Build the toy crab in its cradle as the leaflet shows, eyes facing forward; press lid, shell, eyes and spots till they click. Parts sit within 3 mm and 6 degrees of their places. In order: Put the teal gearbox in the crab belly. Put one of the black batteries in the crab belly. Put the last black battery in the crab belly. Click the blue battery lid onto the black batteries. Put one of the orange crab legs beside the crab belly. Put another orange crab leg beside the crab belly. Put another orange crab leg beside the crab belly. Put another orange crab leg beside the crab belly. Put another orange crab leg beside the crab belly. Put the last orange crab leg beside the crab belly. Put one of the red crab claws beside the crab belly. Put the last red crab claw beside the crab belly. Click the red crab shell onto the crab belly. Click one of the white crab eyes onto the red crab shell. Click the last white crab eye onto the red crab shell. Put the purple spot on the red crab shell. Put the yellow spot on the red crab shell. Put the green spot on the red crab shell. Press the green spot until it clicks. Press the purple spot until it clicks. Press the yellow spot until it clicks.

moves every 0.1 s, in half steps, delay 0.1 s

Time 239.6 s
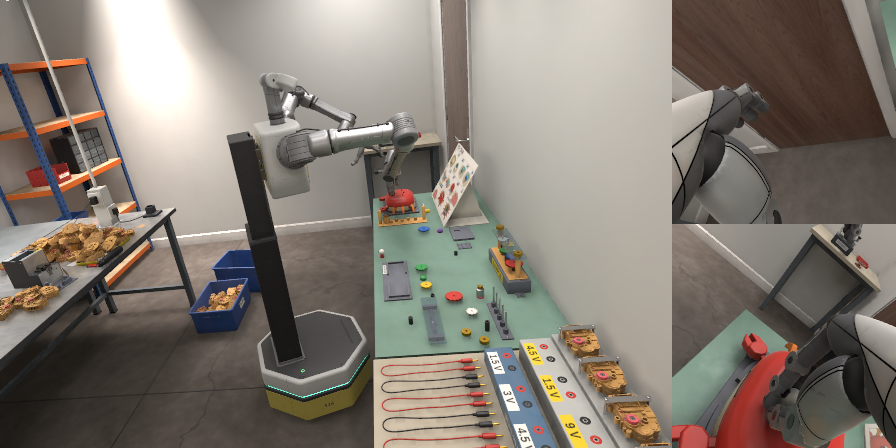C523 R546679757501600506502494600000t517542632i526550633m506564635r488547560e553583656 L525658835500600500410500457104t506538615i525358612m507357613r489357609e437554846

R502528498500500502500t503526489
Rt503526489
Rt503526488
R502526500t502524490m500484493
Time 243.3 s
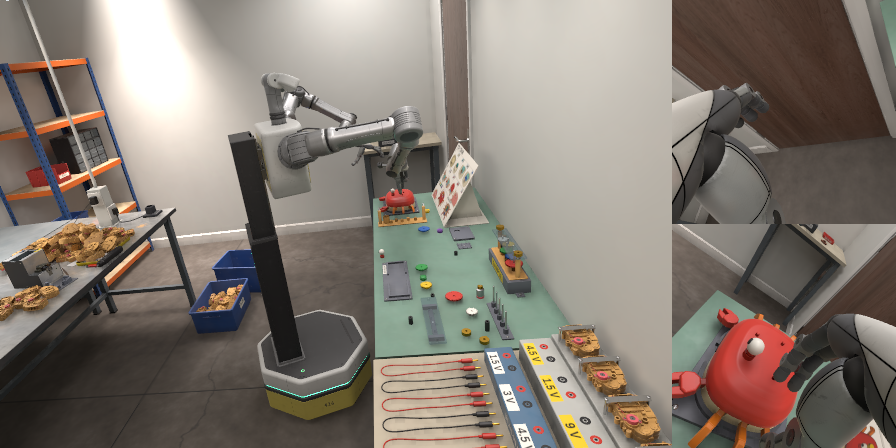C523 R556668729502600506525494597049t513518634i526583635m507584635r489543571e551575621 L525658835500600500410500457104t506538615i525358612m507357613r489357609e436554846

R516500368498532500500
R504500370498532500500e455504384
R492500370500530500500e446502389
R477500370500530500500
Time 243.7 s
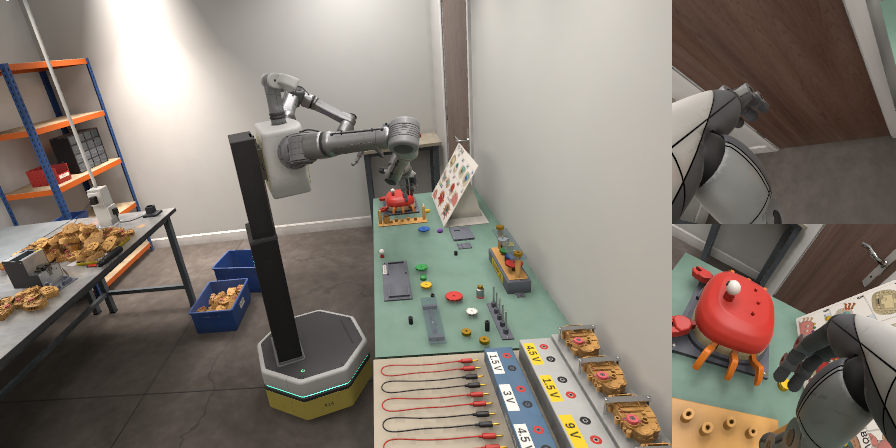C523 R559668706502600506544494590049t513518634i526583635m507584635r489543571e545577602 L525658835500600500410500457104t506538615i525358612m507357613r489357609e436554846

R466502372498530500500
R451500372498532500500
R440504374498532500500
R426516376500532500500e405504410
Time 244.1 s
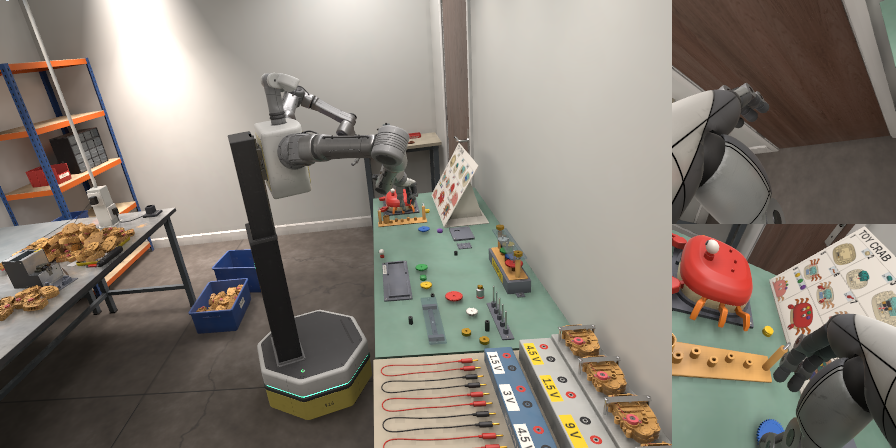C523 R551667676504600505565493576049t513518634i526583635m507584635r489543571e524579573 L525658835500600500410500457104t506538615i525358612m507357613r489357609e436554846

R418532377500530500500
R408556377500530502500
R402576380498530502500
R406574389498528502500
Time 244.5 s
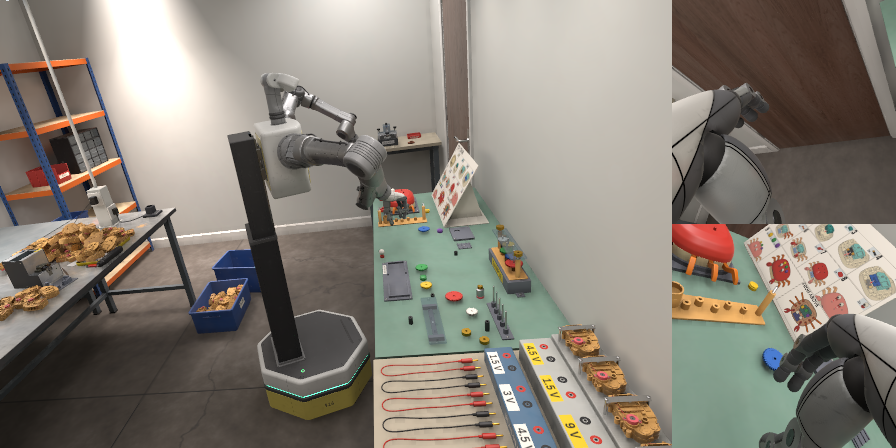C523 R537673654505600505578493562049t513518634i526583635m507584635r489543571e508580560 L525658835500600500410500457104t506538615i525358612m507357613r489357609e436554846

R417558408498524500500e447506472
R442534438500516500500
R468514467500508502500
R488502488
